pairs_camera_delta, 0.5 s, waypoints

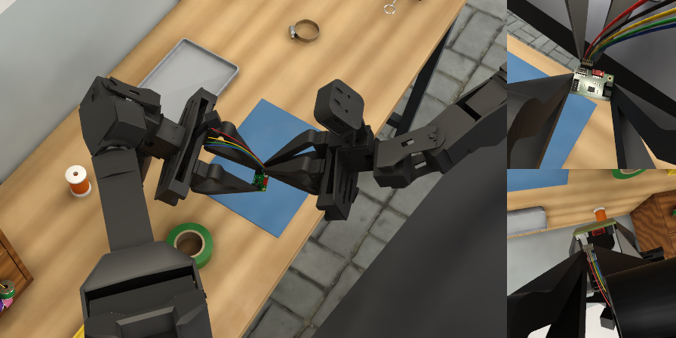R 23 -3 845, -88 9 46, -20 82 -54, 7. L -5 10 862, 83 43 35, -22 83 -51, 29. Camera 853, 4 -50 -86

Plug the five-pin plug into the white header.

R: position x=-1 y=+0 z=+6 rotation rx=+0.5 ry=+1.1 rz=-0.1 grip=-4 | L: position x=+0 y=+0 z=+0 rotation rx=-0.1 ry=+0.0 rz=+0.0 grip=-4
